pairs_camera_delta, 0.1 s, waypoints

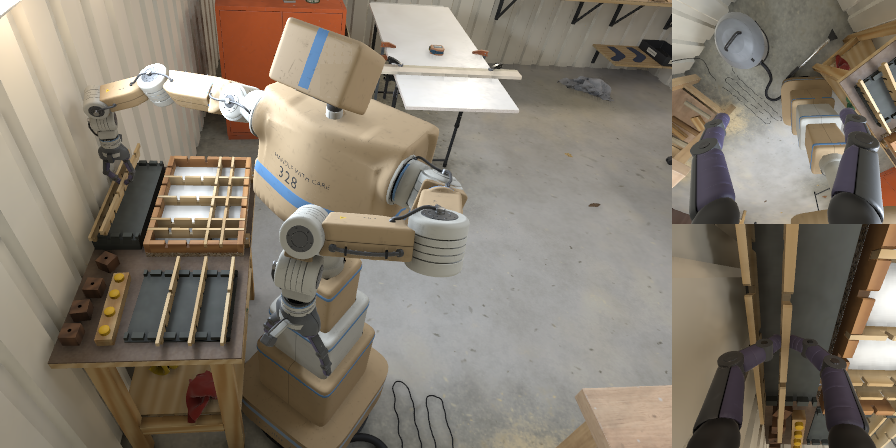R -724 -145 1542, -8 73 68, 99 1 10, 2, tips 0 -8 145, 0 10 146. L -77 244 894, -8 71 70, -81 -45 37, 126, tips 0 75 146, 0 -74 147. Base. Camera 1137, 8 -71 -69

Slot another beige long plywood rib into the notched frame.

R: position x=+12 y=-11 z=-8 rotation rx=+1.5 ry=-0.7 rz=-0.1 grip=-2 thumb thumb_x=+0 thumb_y=+28 thumb_z=-19 index index_x=+0 index_y=-43 index_z=-32 | L: position x=+1 y=+0 z=+0 rotation rx=+0.0 ry=-0.1 rz=+0.1 | base forward=+0 left=+0 turn_left=+0.0
